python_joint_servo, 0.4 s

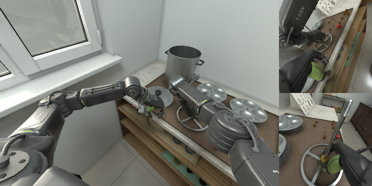R joints 77 -15 -94 24 -121 105 -5, 593 -80 911, 37 -18 -91, -60 -79 -9, 33, tips 14 27 124, 24 75 125, 6 75 126, -10 42 57, -22 42 51. L joints 56 46 -62 110 68 -63 2, 463 107 947, 0 0 -100, -57 82 0, 24, tips 15 -27 124, 24 -66 125, 6 -66 125, -10 -40 66, -21 -39 60. Torso joints 465. Base. Camera 101 35 1439, 67 29 -68, 40 -92 0
right.servo_j([1.349, -0.254, -1.649, 0.410, -2.114, 1.841, -0.096])
right.gripper.move(0.033)
right.move_thumb(0.014, 0.027, 0.124)
right.move_index(0.024, 0.075, 0.125)
right.move_middle(0.006, 0.075, 0.126)
right.move_ring(-0.010, 0.042, 0.057)
right.move_little(-0.022, 0.042, 0.051)
left.servo_j([0.984, 0.796, -1.087, 1.928, 1.180, -1.098, 0.040])
left.gripper.move(0.024)
left.move_thumb(0.015, -0.027, 0.124)
left.move_index(0.024, -0.066, 0.125)
left.move_middle(0.006, -0.066, 0.125)
left.move_ring(-0.010, -0.040, 0.066)
left.move_little(-0.021, -0.039, 0.060)
torso.move(0.465)
base.move(0.000, 0.000, 0.000)

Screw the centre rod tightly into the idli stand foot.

right.servo_j([1.353, -0.134, -1.672, 0.685, -2.133, 1.852, -0.062])
right.gripper.move(0.037)
right.move_thumb(0.015, 0.021, 0.124)
right.move_index(0.024, 0.073, 0.125)
right.move_middle(0.006, 0.073, 0.126)
right.move_ring(-0.010, 0.040, 0.063)
right.move_little(-0.021, 0.039, 0.058)
left.servo_j([0.985, 0.794, -1.087, 1.929, 1.179, -1.099, 0.041])
left.gripper.move(0.025)
left.move_index(0.024, -0.067, 0.126)
left.move_middle(0.007, -0.067, 0.125)
left.move_ring(-0.010, -0.040, 0.065)
